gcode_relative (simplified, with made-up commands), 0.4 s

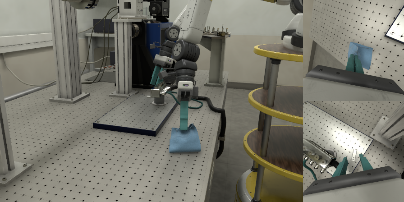R 748 5 73, 25 26 -93, 71 -70 0, 44. L 512 478 48, -9 44 -89, 19 -87 -45, 3. Camera 371 1317 395, 28 -92 -29, -96 -29 1

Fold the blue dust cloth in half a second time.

T1 G91 G1 X-0.2 Y0.2 Z0.1
T2 G91 G1 X5.5 Y-29.5 Z-29.6 A6.0 B0.8 C0.0 S0.0
